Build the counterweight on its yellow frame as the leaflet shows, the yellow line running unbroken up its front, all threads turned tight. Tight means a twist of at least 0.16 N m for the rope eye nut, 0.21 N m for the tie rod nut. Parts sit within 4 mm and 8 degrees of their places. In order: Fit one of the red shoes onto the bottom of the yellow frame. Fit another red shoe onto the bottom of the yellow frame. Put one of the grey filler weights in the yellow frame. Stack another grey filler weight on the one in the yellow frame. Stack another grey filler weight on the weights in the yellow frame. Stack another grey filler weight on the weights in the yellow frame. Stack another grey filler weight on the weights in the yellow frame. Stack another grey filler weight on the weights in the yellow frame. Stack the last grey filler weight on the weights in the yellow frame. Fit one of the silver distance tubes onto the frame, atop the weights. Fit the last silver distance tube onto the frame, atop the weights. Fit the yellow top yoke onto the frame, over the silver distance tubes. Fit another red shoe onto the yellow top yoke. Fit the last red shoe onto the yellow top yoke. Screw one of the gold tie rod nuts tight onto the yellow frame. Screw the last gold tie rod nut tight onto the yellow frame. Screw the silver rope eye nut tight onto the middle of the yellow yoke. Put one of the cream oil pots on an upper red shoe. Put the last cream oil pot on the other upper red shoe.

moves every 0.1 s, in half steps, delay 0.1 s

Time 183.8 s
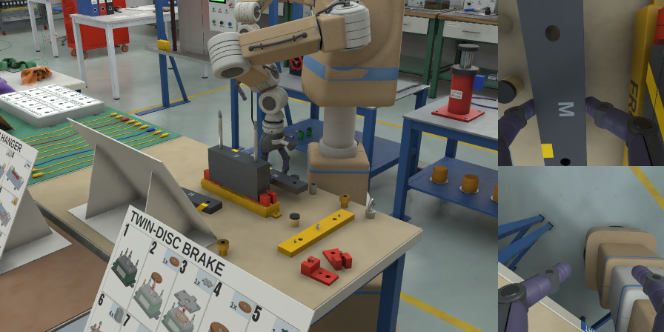C524 R497642730500600500600500494064t500481646i500562647e523544768 L513659602499600500429499430043t500510645i500450647e486560566

L480382506498498498500e499386485
L475376503e510378473
L470370498500498500500
L467372491
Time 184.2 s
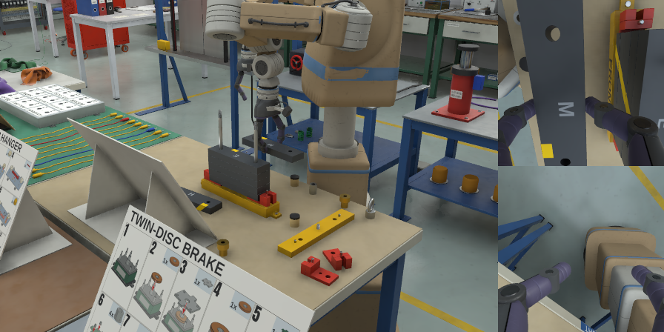C524 R497642730500600500600500494064t500481646i500562647e524544768 L509636603499600499429498429043t500510645i500450647e488537563

L459376483502498498500
L451380473e547426424
L441394461e554430428
L436412454e551446442
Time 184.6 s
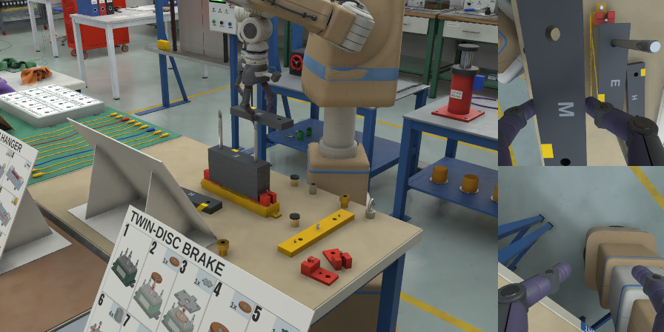C524 R497642730500600500600500494064t500481646i500562647e523544768 L499612598499600499430498429043t500510645i500450647e496520548

L439440452e539470453
L448470456e527482471
L467496470e513492488
L486512487e500502498
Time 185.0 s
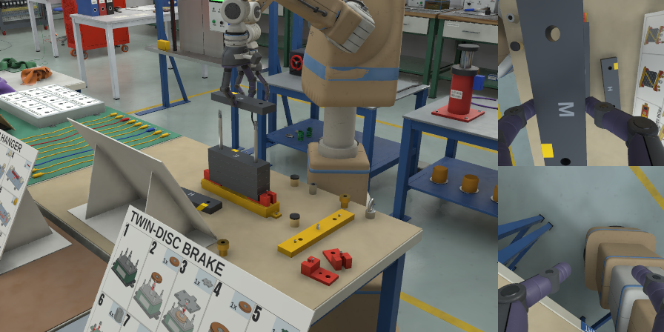C524 R497642730500600500600500494064t500481646i500562647e524544768 L487604589500600499430499429043t500510645i500450647e502516541

L498508498e495506503
Le500502502
hold
L504490499
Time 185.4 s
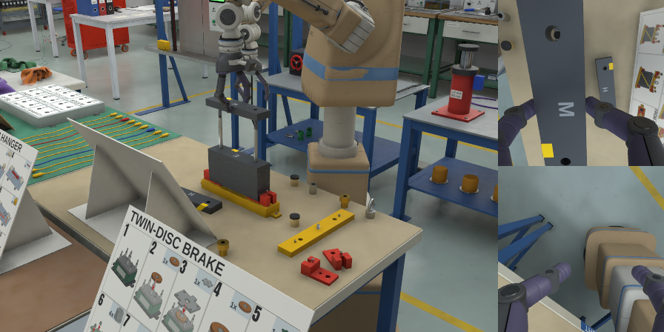C524 R497642730500600500600500494064t500481646i500562647e524544768 L486607588499600499430499429043t500510645i500450647e502517541

L504492499
L504498501
L504502501
L504504501
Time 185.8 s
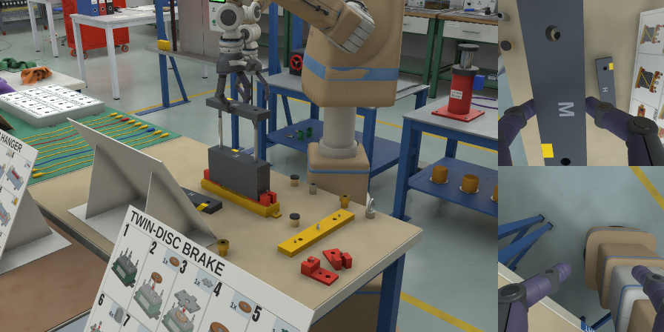C524 R497642730500600500600500494064t500481646i500562647e524544768 L486608588499600499430499429043t500510645i500450647e501518541

L504506501
L504506501
L502504500
L502498500
